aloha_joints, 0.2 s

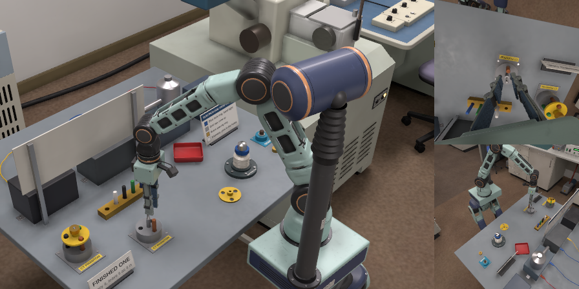R joints -33 24 1 106 0 50 3, 414 262 136, 0 0 -100, -52 85 0, 24. Torso joints 374. Base. Camera -646 999 1317, 58 -55 -59, -67 -74 3
[-0.583, 0.413, 0.017, 1.858, -0.005, 0.870, 0.054, 0.17, 0.374, 0.000, 0.000, 0.000]

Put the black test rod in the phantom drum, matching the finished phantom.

[-0.527, 0.468, 0.025, 1.725, -0.017, 0.956, -0.067, 0.20, 0.374, 0.000, 0.000, 0.000]
